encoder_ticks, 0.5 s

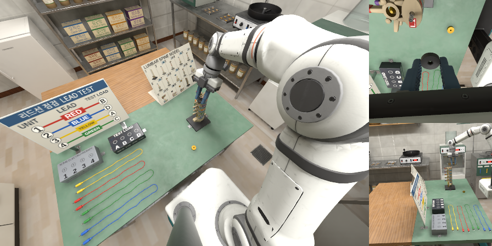R joints -60 24 93 15 74 -130, 265 465 313, -30 -3 -95, 9 -100 1, 29. Torso joints 520. Base. Head 52 60. Camera -35 203 754, 31 40 -86, 79 -61 0
1365,2323,3103,2216,2892,563,29,520,0,0,2048,2640,2726

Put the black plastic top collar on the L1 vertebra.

1408,2396,2966,2212,2958,552,0,520,0,0,2048,2639,2726
